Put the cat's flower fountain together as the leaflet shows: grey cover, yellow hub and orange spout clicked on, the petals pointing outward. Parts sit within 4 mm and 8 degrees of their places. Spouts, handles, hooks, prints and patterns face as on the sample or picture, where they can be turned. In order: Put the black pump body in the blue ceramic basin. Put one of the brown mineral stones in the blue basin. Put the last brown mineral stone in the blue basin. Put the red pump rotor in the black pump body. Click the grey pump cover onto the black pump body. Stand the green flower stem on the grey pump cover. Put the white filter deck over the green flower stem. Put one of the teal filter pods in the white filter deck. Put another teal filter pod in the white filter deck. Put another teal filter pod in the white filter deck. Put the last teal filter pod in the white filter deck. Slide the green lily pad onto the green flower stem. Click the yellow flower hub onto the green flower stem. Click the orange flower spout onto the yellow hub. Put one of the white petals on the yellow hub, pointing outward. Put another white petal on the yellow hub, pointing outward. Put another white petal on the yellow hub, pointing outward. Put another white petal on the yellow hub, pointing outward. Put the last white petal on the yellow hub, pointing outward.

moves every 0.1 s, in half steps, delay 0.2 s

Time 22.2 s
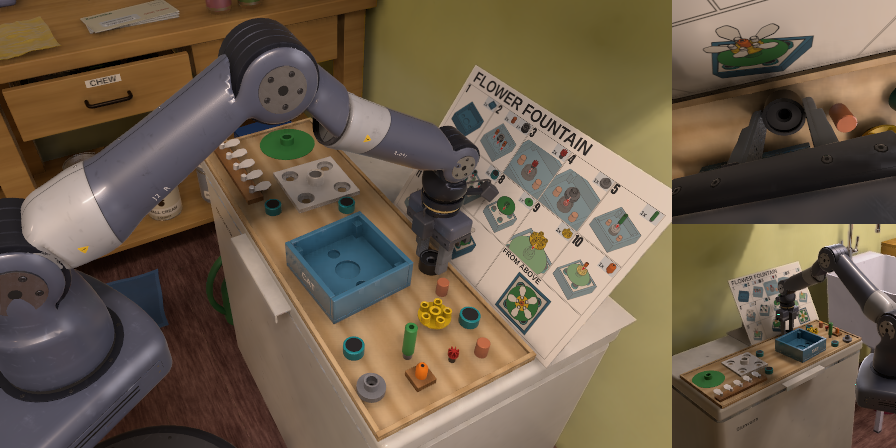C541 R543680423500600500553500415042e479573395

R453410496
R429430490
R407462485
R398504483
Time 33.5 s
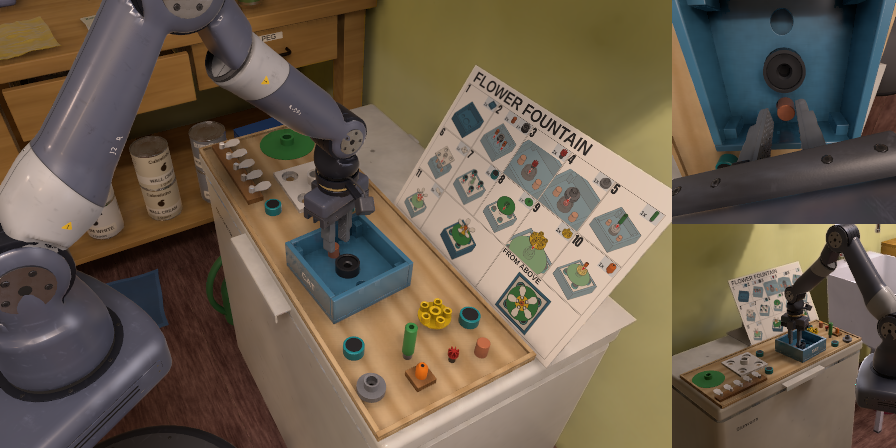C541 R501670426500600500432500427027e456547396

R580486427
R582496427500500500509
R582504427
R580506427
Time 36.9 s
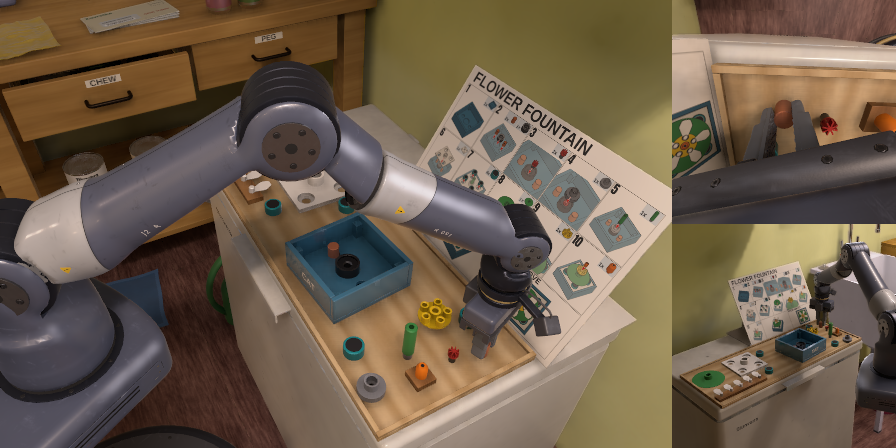C541 R557680376500600500432500427019e486574370

hold
R497474503
R492448508
R472432528
R451430548
R435438561
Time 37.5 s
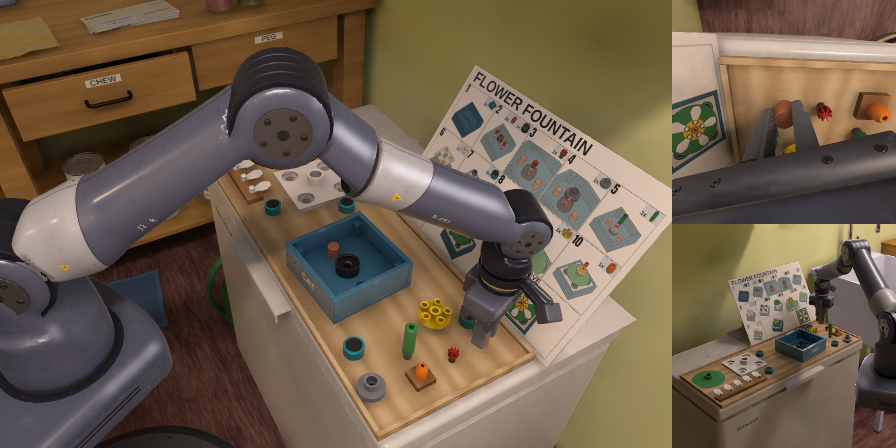C541 R555673378500600500432500427019e485570370

R427448567
R424460566
R420468567
R416480568
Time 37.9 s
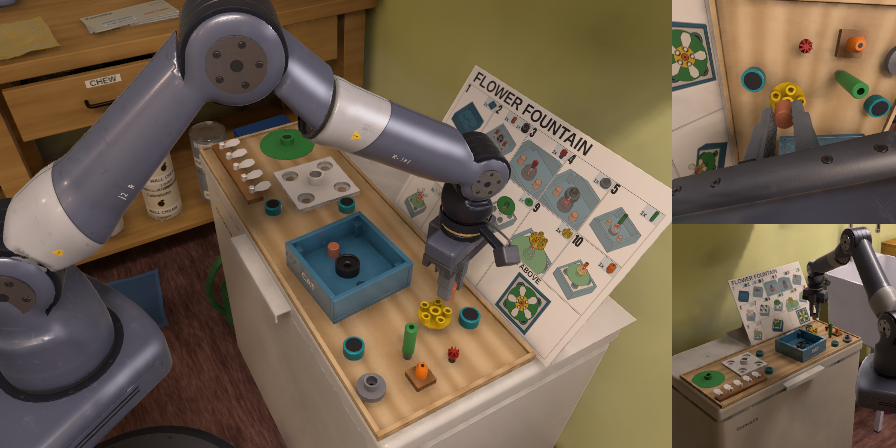C541 R541660392500600500432500427019e474556376

R416494566
R416516557
R419538546
R440556522
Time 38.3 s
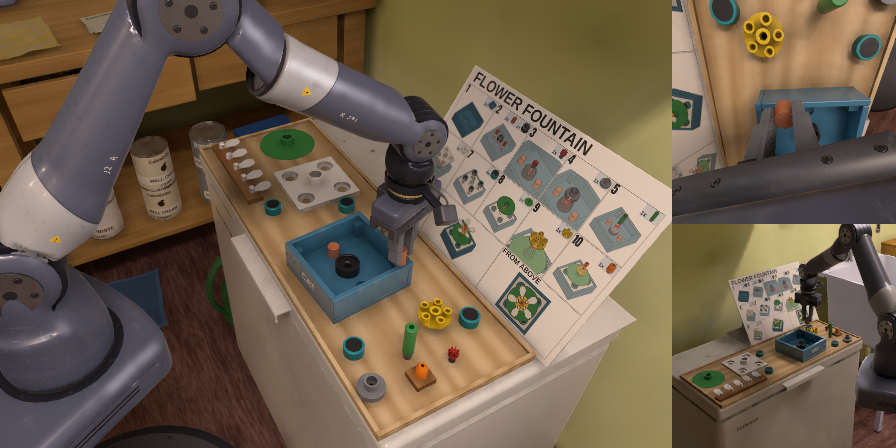C541 R523657406500600500432500427019e462546382

R463564501
R481554491
R493534489
R498516492
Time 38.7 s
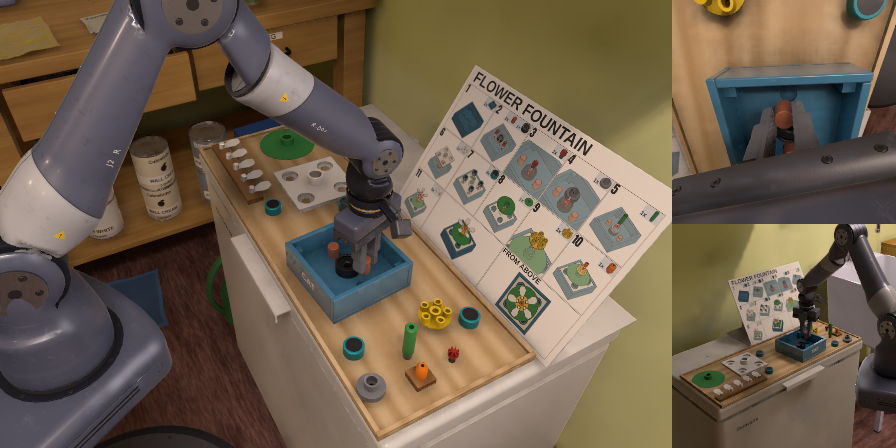C541 R512670410500600500432500427019e461547387

hold
hold
hold
hold
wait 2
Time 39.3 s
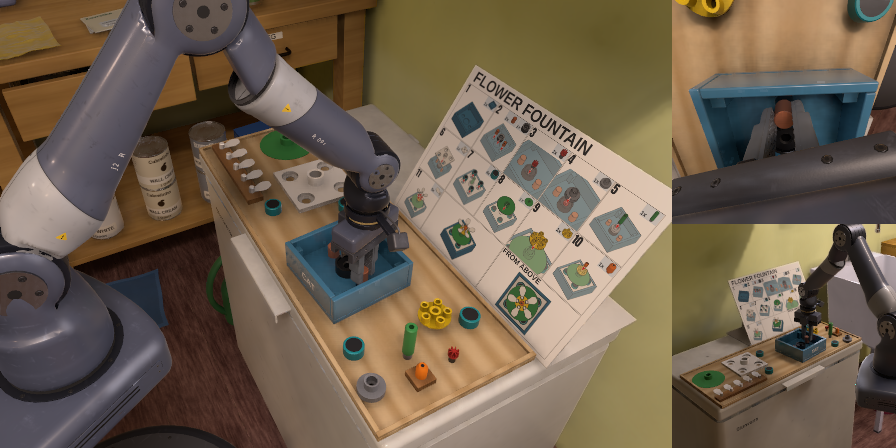C541 R511673409500600500432500427019e463549387

hold
R501504498
R501510496
R499510496
R498508499
R498508501
R500510500
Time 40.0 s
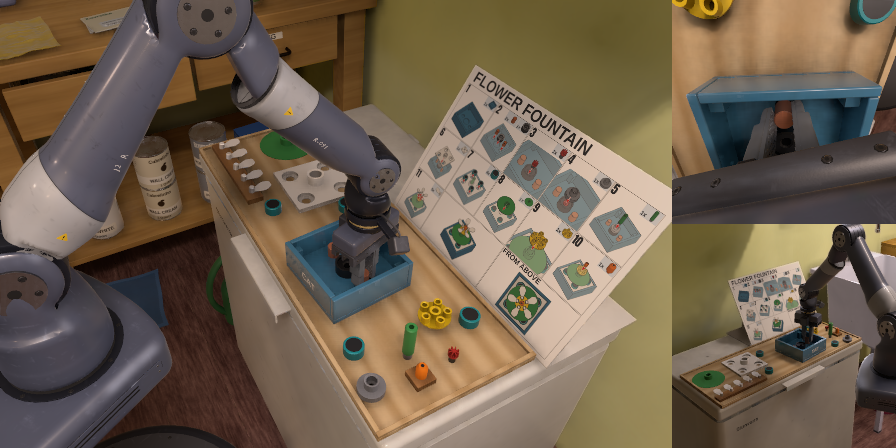C541 R512675409500600500432500427019e464550387

R499506498
R499502498
hold
hold
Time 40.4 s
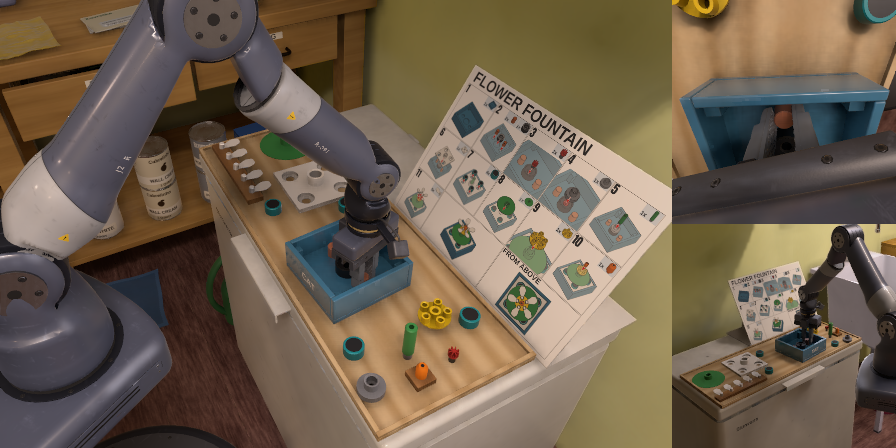C541 R512677409500600500432500427019e465551388

hold
R498500501499500498510
R498500501499500498508
hold
R499496498
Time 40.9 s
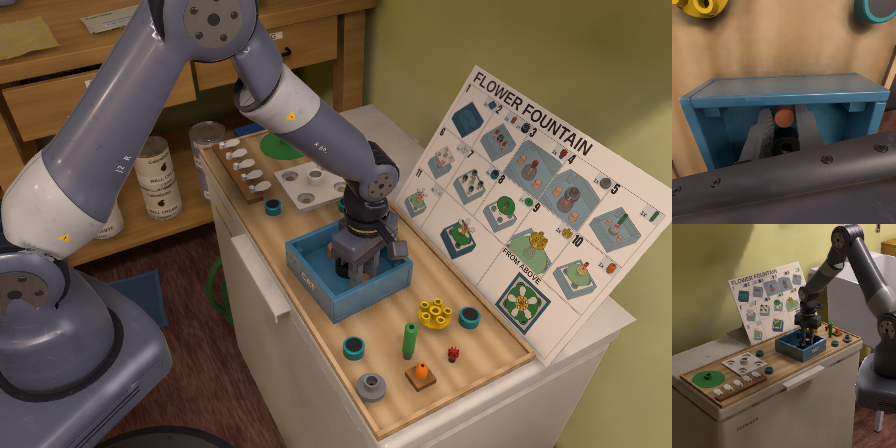C541 R511677409500600500432500427029e465551388

R499486498
R499472498
R498448499
R505430495
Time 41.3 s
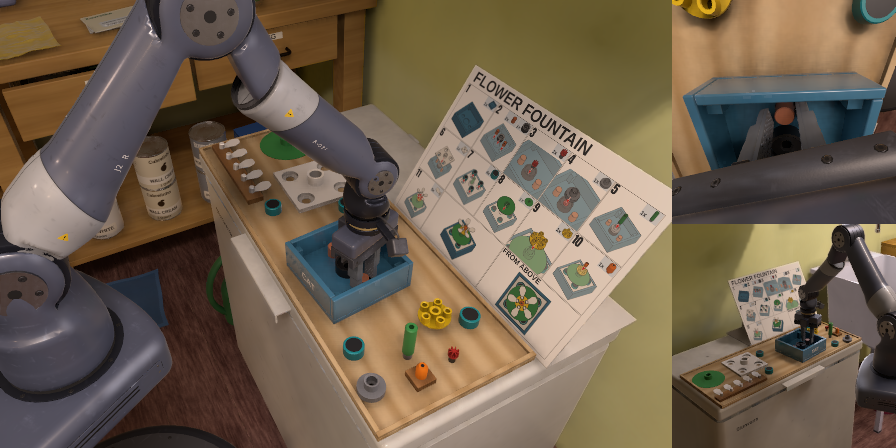C541 R512675409501600500432500427027e464550388

R533448469
R565484441501500502505
R580512425
R579526421
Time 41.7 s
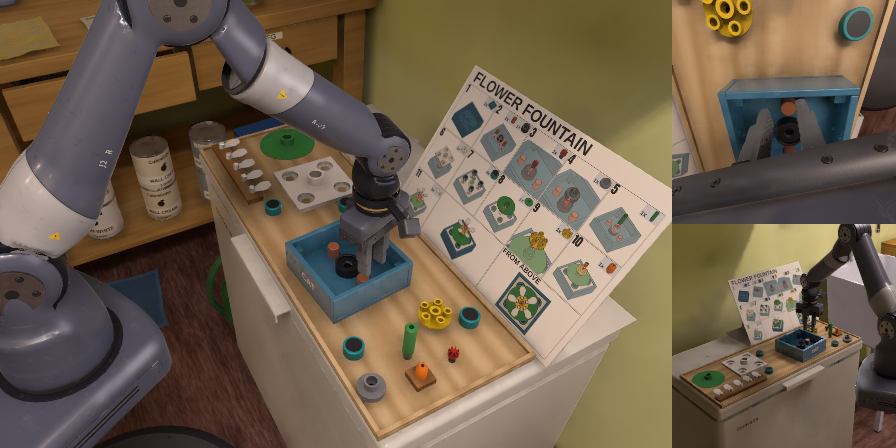C541 R516664404500600500432500427027e460545384

R575532422
R572534421
R563526425
R551518433
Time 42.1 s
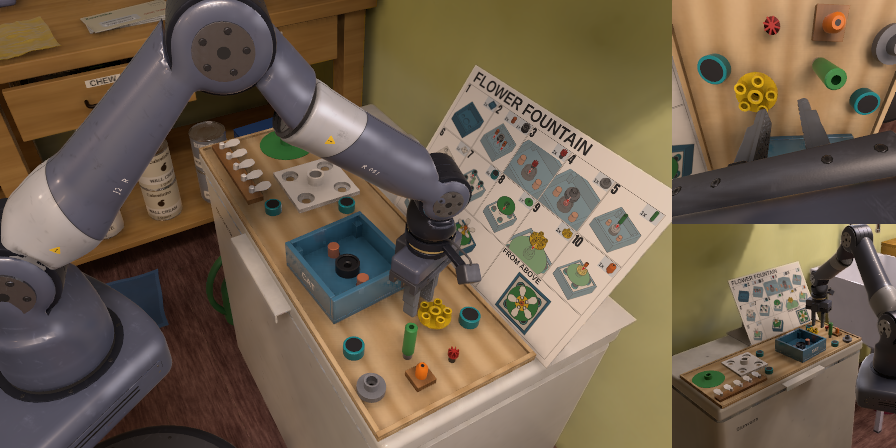C541 R534670387499600500432500427032e471553376

R535510452
R522504467
R510500483
hold
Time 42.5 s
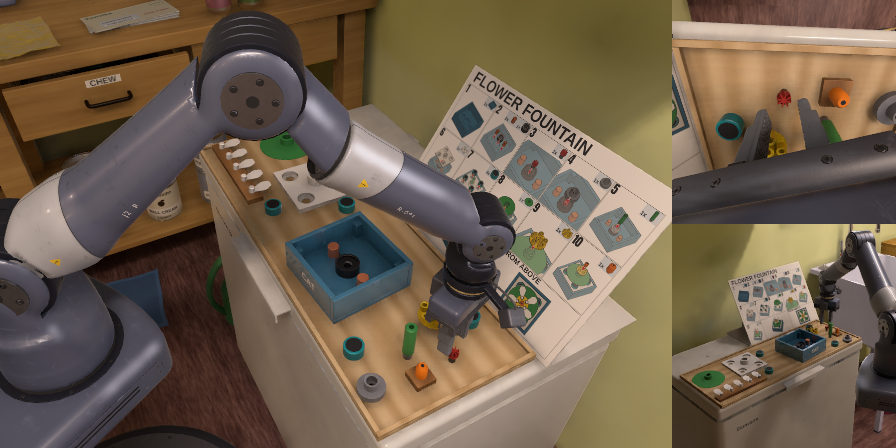C541 R544674374499600500432500427032e479561369

hold
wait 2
R496508501
R497518503
R497520503
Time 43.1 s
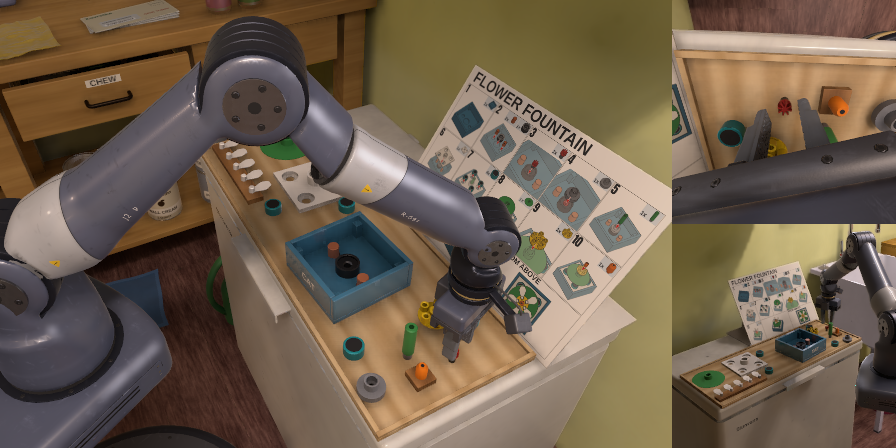C541 R545674373500600500432500427032e479562368

R498514501500500500479
hold
hold
hold
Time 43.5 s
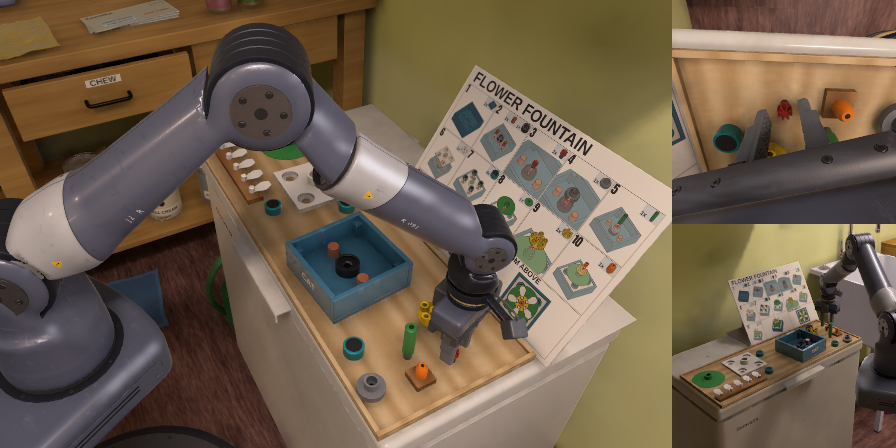C541 R545678373500600500432500427032e481564368

hold
hold
hold
hold
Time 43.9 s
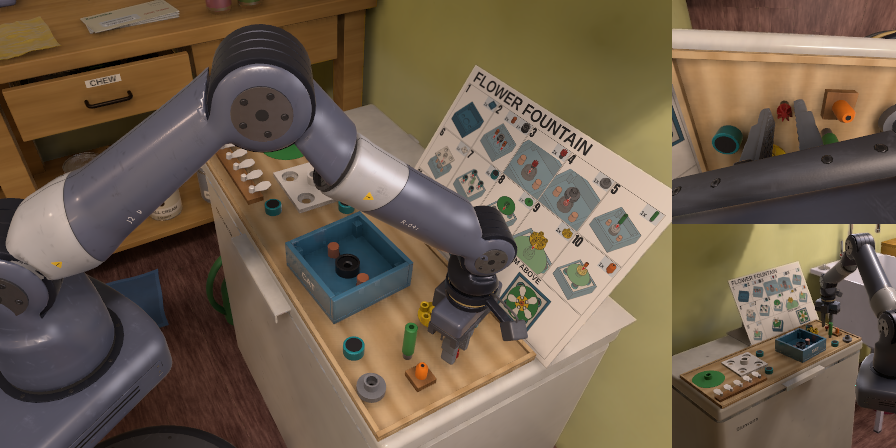C541 R545678373500600500432500427020e481564368

hold
R497474503
R490448511
R467438533
R445440560
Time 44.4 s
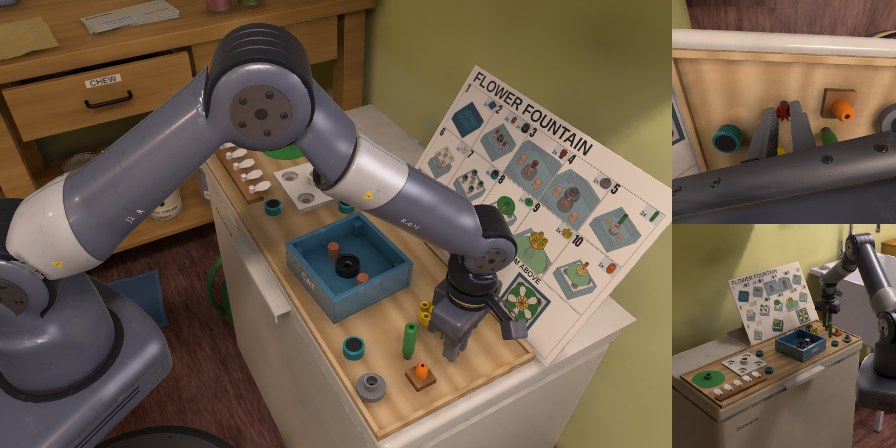C541 R545676373500600500432500427016e480563368

R432450578
R426466581500500500500
R425480584
R423488584
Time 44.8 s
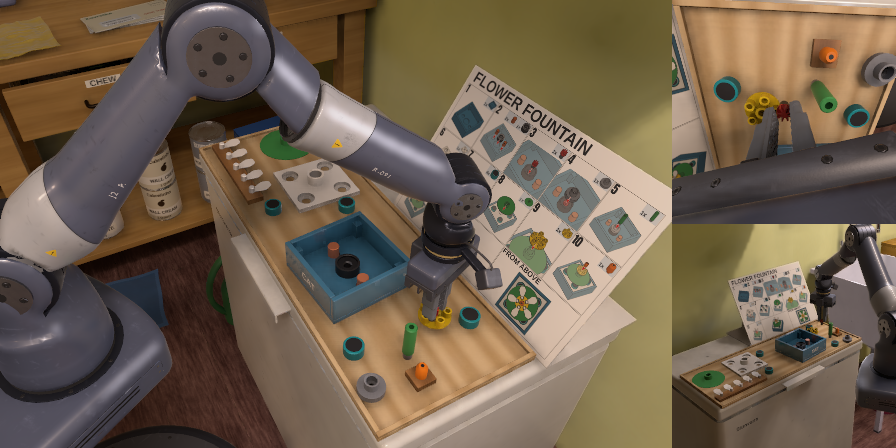C541 R535663385500600500432500427016e470551373

R423498584
R424506582
R435518573
R444526560
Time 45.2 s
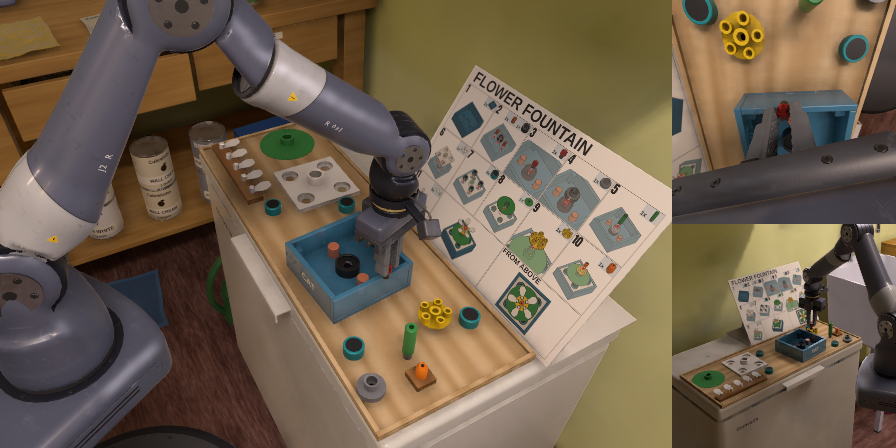C541 R518661404500600500432500427016e460545382

R463528539
R479524522
R492516508
R498504501
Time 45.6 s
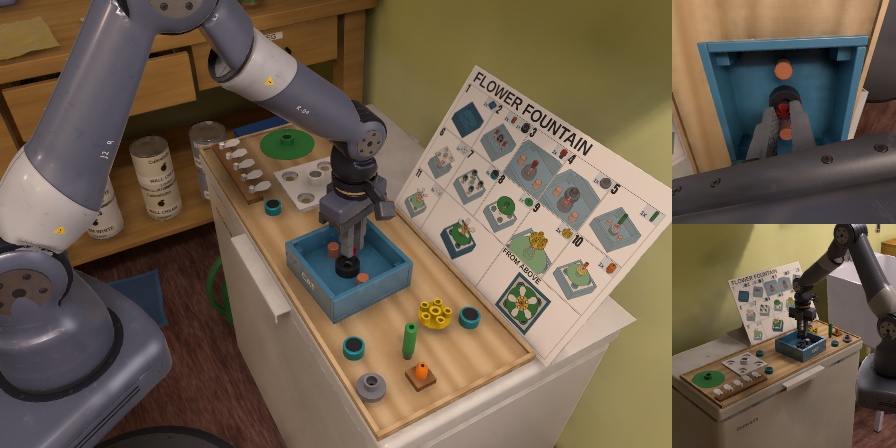C541 R506666417500600500432500427016e456545390

hold
hold
hold
R500504500
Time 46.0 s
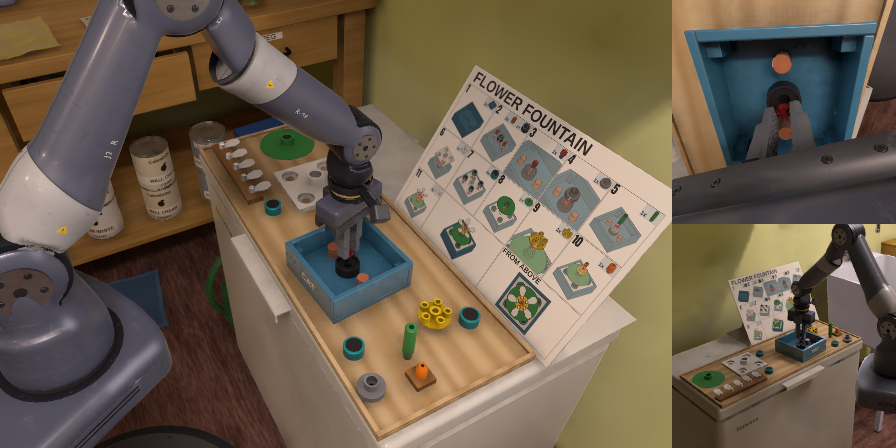C541 R505668418500600500432500427016e457545391

R498508501
R498510501
R499510498
R499508498
R499508498
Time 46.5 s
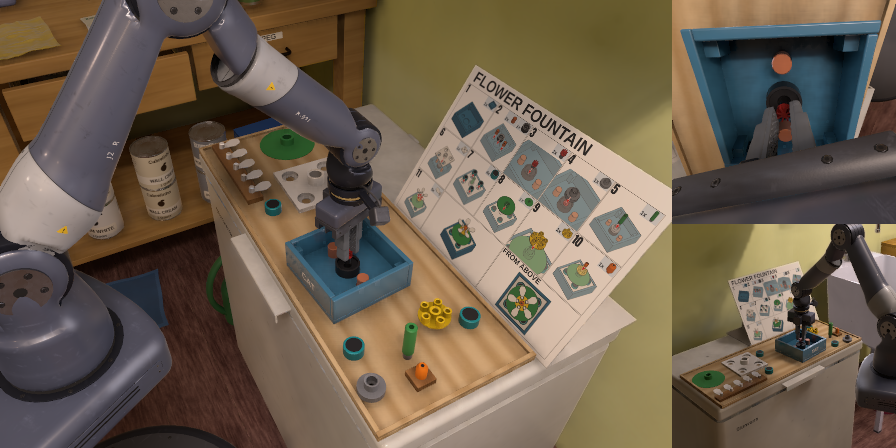C541 R505670418500600500432500427016e457546391

R499508498
R500510500
R498510501
R498508501
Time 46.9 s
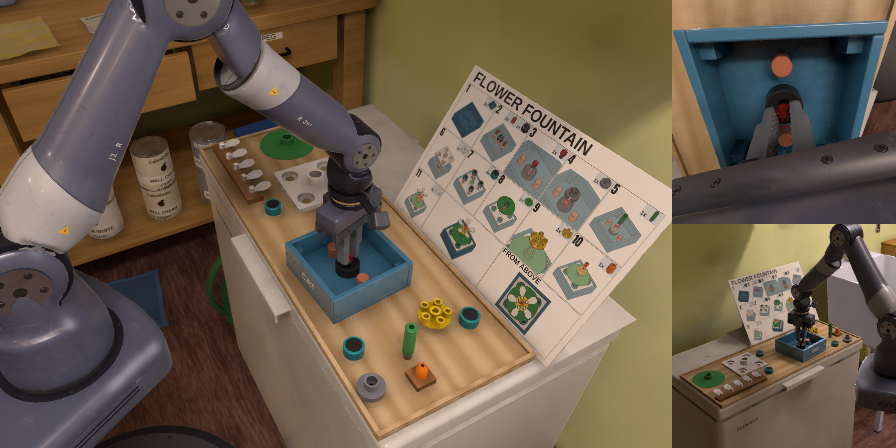C541 R505672418500600500432500427016e459547392

R499504498
R499502498
hold
hold
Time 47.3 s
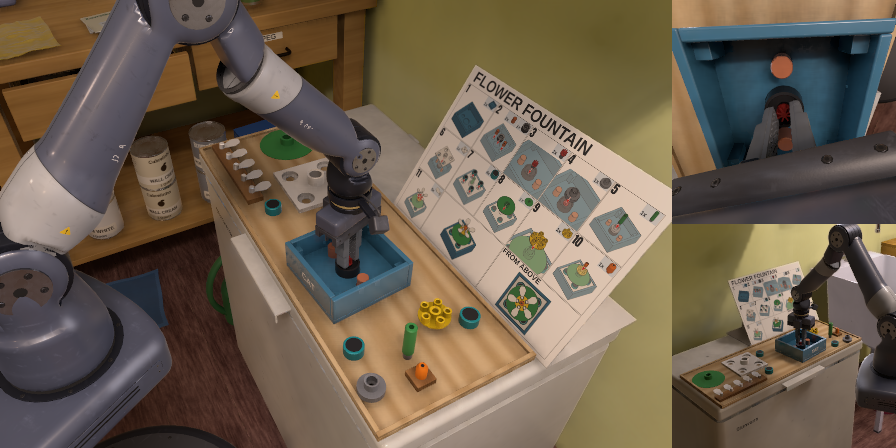C541 R505674418500600500432500427016e460548393

hold
R499498498500500500510
R499498498500500500508
hold
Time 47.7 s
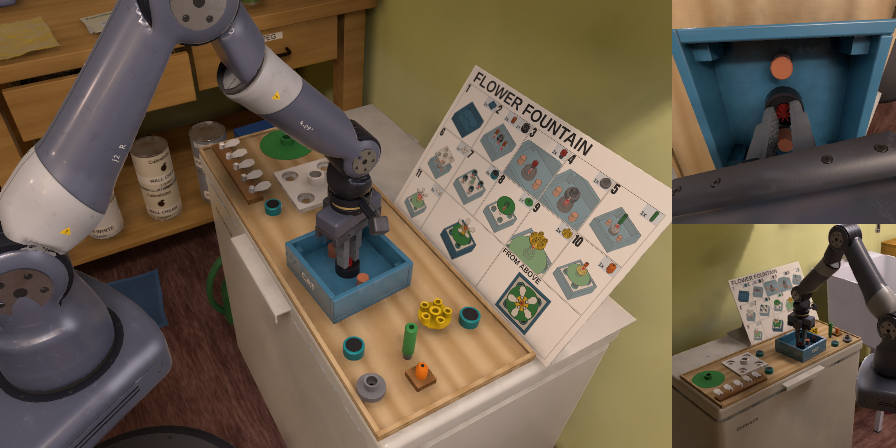C541 R505674418500600500432500427016e460549393

hold
R498494501
R499484496
R503464470
R508450438
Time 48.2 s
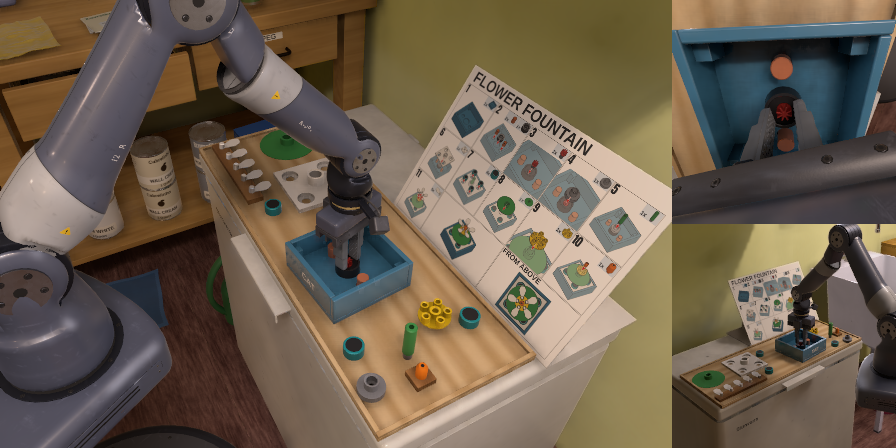C541 R505673418500600500432500427024e459548392

R511458410
R513474391500500500515
R512496387
R513514385
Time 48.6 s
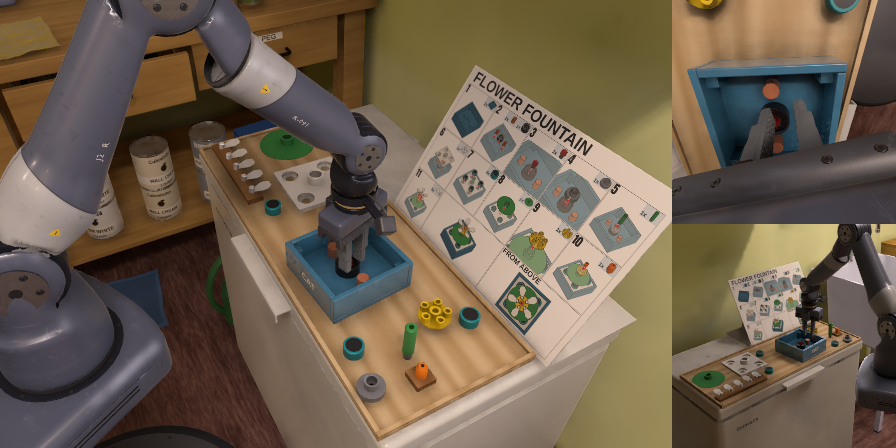C541 R507665406500600500432500427024e456542384

R514528389
R513532391
R511528400
R510522413
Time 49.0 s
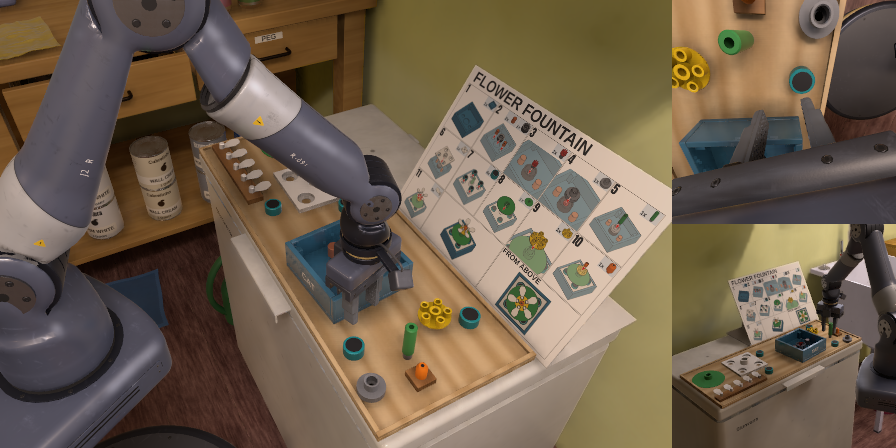C541 R510667381500600500432500427039e459542372

R508514438
R504506460
R501502481
hold
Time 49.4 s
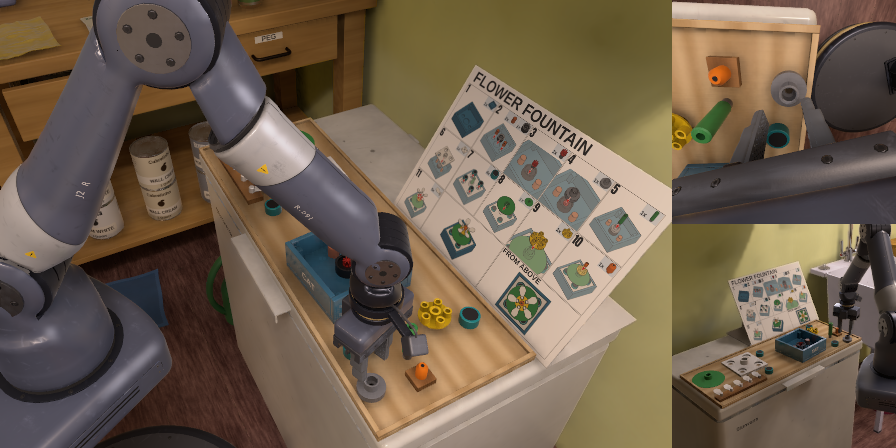C541 R512672362500600500432500427039e463544362

hold
hold
hold
R500514500
R500528500
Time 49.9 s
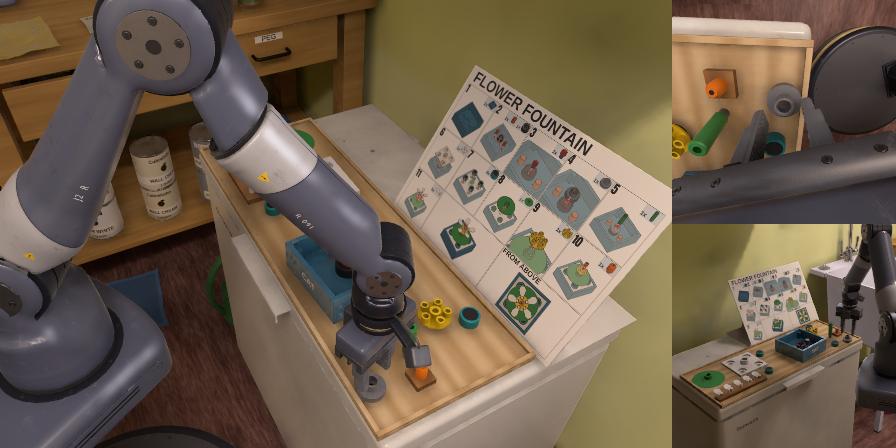C541 R513673360500600500432500427039e464545361

R500528500
R498520501500500500475
R498510499
hold
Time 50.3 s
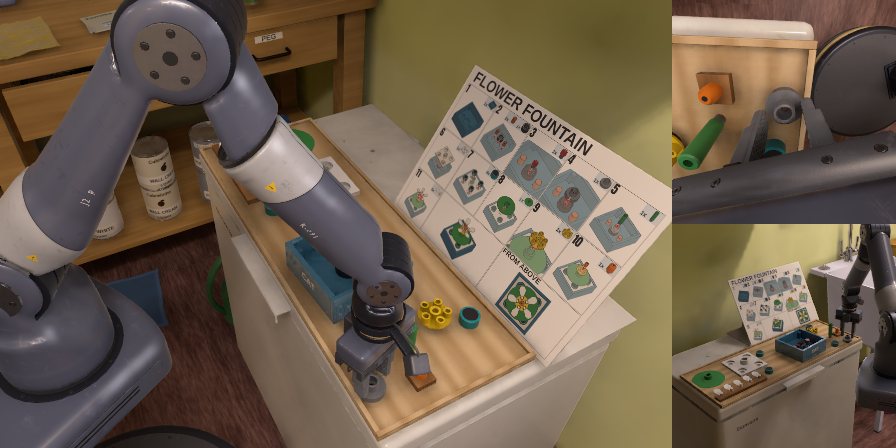C541 R513677360500600500432500427039e467547361

hold
hold
hold
hold
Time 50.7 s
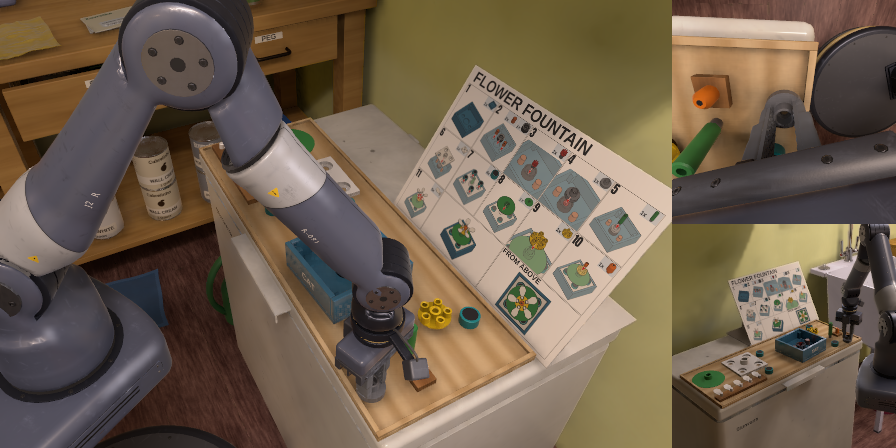C541 R513679360500600500432500427021e468548361

hold
R499474504
R497450513
R491442544
R487446576
R487452599
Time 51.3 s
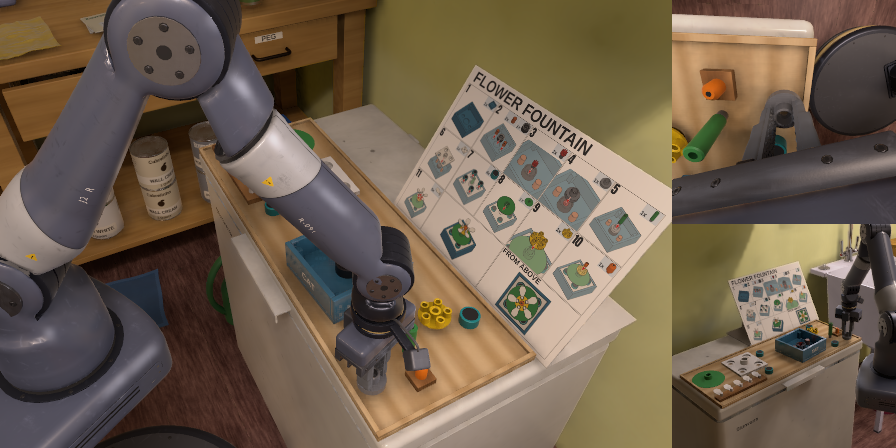C541 R513673361500600500432500427021e464545361

R488466603
R489478606
R488486604
R486496605
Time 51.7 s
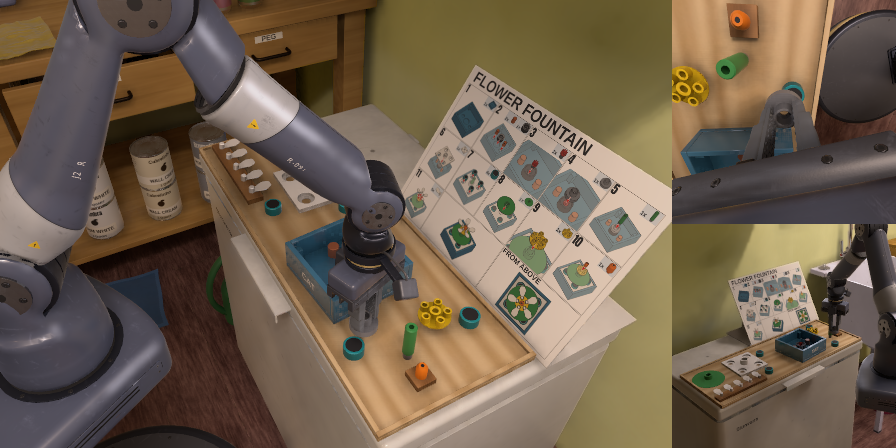C541 R510663381500600499432500427021e456540371

R487504607
R488514596
R488520582
R492520556
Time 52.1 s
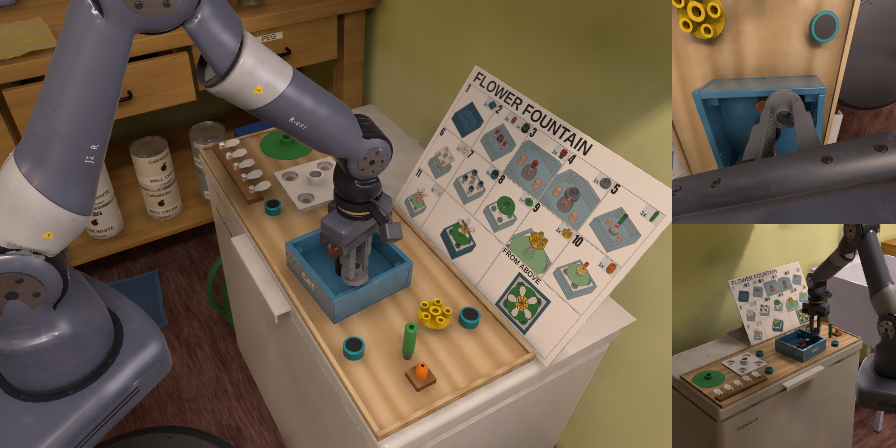C541 R507662404500600499432500427021e455541382

R495516535
R498508515
hold
hold
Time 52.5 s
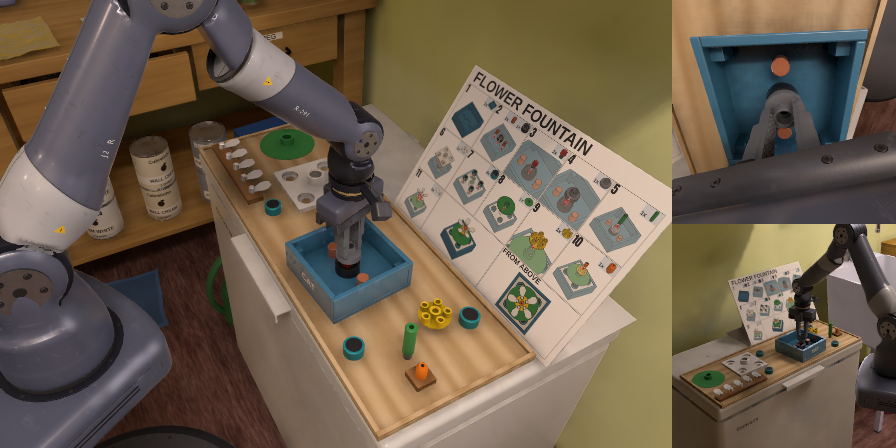C541 R505666418500600500432500427021e456545390

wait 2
R498504499
R498510499
R500512500
R500512500
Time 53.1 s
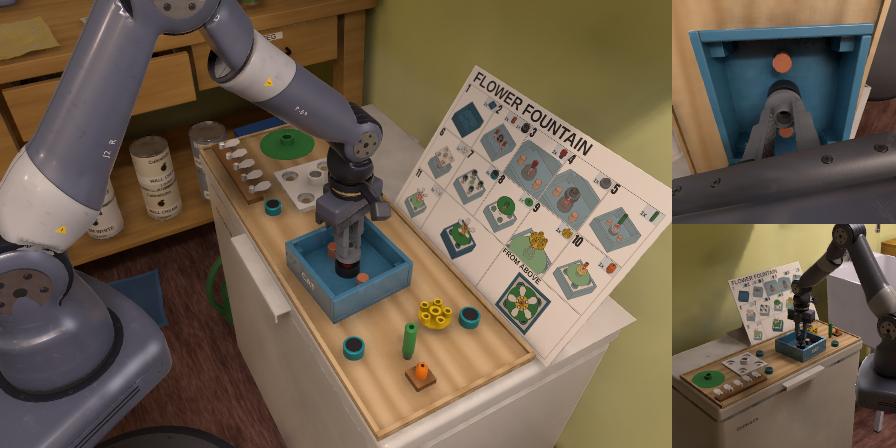C541 R505667418500600500432500427021e456545391

R499512498
R498514499
R499510498
R500506500
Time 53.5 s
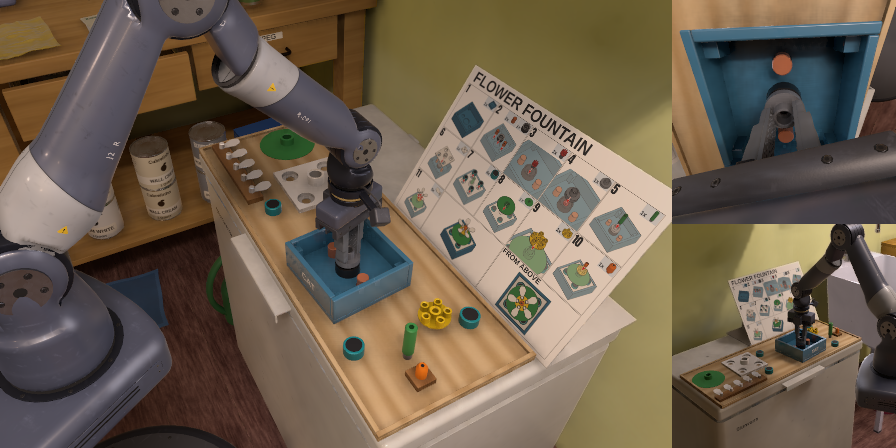C541 R505670418500600500432500427021e458546391

hold
hold
R499510498
R499516498
R499522498
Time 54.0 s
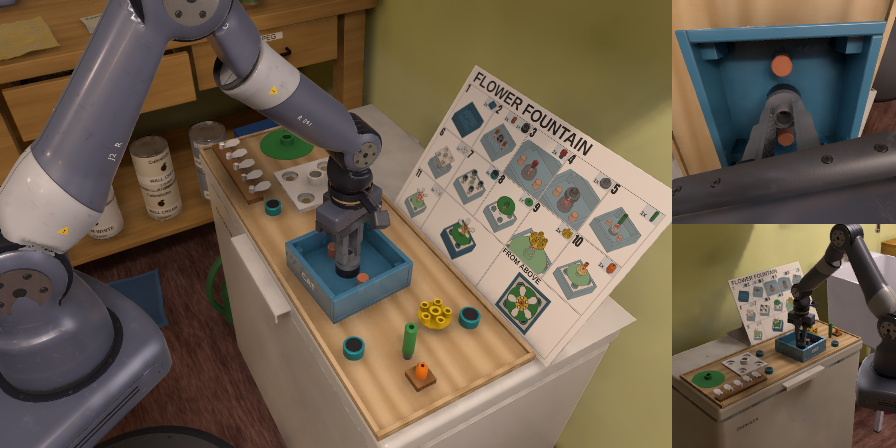C541 R505671418500600500432500427021e458547392

R499526498
R499532498
R498536499
R498538499
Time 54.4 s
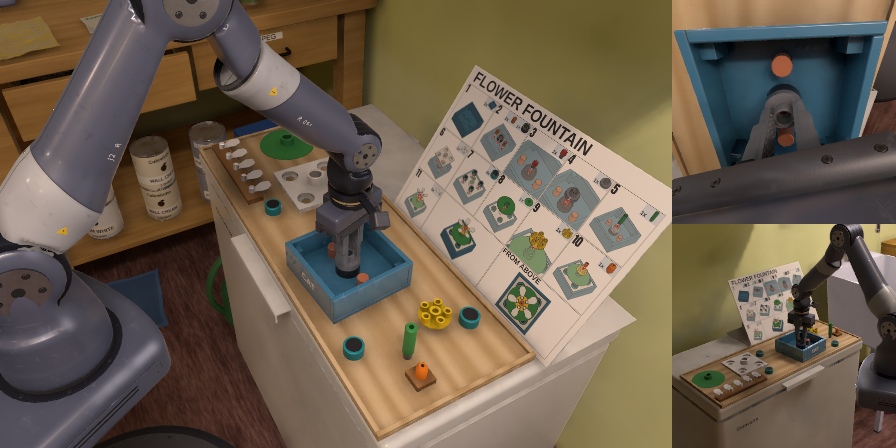C541 R505671418500600500432500427021e459547392

hold
hold
R498518499
R498502499
R498500499
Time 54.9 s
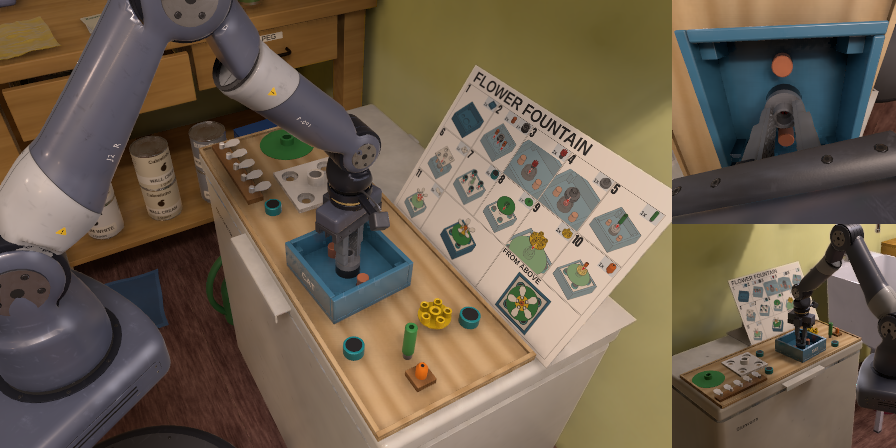C541 R505671418501600500432501427021e459547392

R499500498500500500510
R499500498500500500508
hold
R500498500
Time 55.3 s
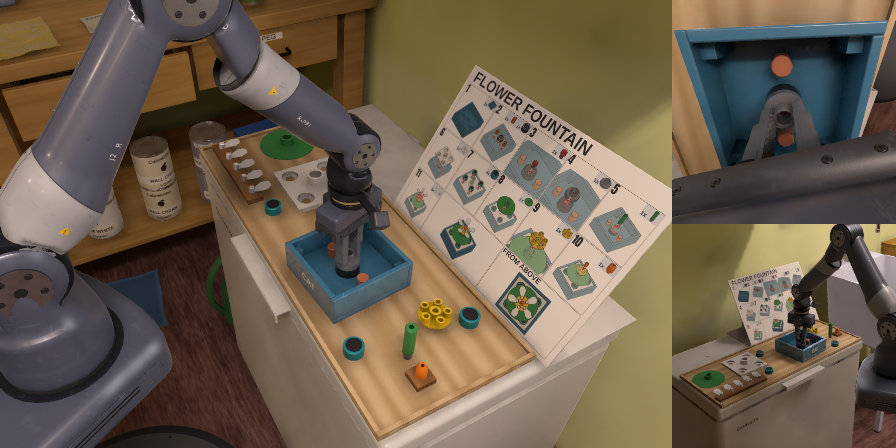C541 R505671418500600500432500427024e458547392

R500496500
R500488500
R501476498
R510460485
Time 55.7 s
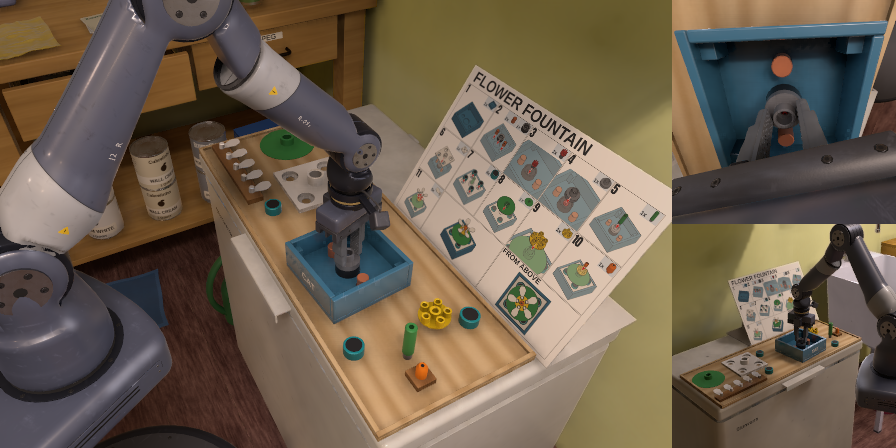C541 R505671418500600500432500427029e458547392

R525448469
R541454446
R553474428500500500505
R558490421
